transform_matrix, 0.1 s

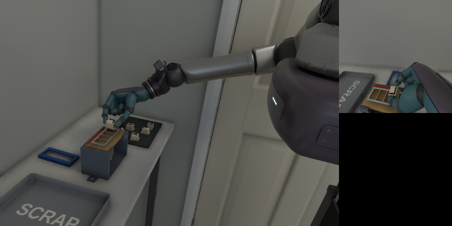R 527 -97 125, 5 73 -68, 100 1 9, 8, tips 14 32 123, 15 64 125, 6 45 62, -10 43 56, -22 42 51. Base. Camera 223 472 465, 22 -88 -42, -95 -29 12
matrix: -0.076 0.996 0.053 0.527 0.685 0.014 0.729 -0.097 0.725 0.092 -0.683 0.125; gripper: 0.008; thumb: 0.014 0.032 0.123; index: 0.015 0.064 0.125; middle: 0.006 0.045 0.062; ring: -0.010 0.043 0.056; little: -0.022 0.042 0.051
base: 0.000 0.000 0.000

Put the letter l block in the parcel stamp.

matrix: -0.080 0.995 0.055 0.527 0.659 0.012 0.752 -0.097 0.748 0.096 -0.657 0.124; gripper: 0.000; thumb: 0.015 0.042 0.120; index: 0.017 0.053 0.122; ring: -0.010 0.044 0.056
